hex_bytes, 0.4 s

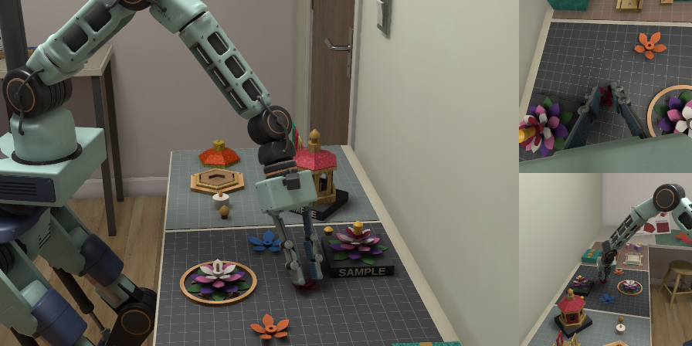R 83 678 1069, 24 87 -44, -88 1 -47, 25. Camera 716, 0 41 91, 100 1 0

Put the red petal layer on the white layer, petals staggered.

7B87FC86D800800800D14
